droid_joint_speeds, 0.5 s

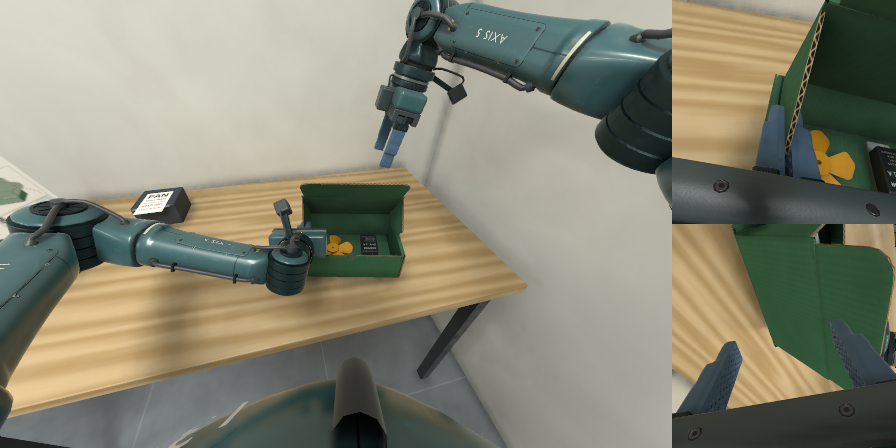R joints 113 12 -100 50 -59 93 -54, 575 -62 286, -1 23 -97, -100 -5 0, 78. L joints 81 34 -105 122 5 -89 104, 521 108 114, 93 6 -37, 6 -100 1, 2. Torso joints 316. Base. Head 4 40. Camera 113 6 473, 76 5 -64, 7 -100 0

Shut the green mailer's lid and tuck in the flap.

[0.06, 0.12, -0.06, 0.38, 0.06, -0.15, 0.22, 0.30, 0.00, 0.00, 0.00, 0.00, 0.00, 0.00, 0.00, 1.00, 0.001, 0.000, 0.000, 0.000, 0.00, 0.00]
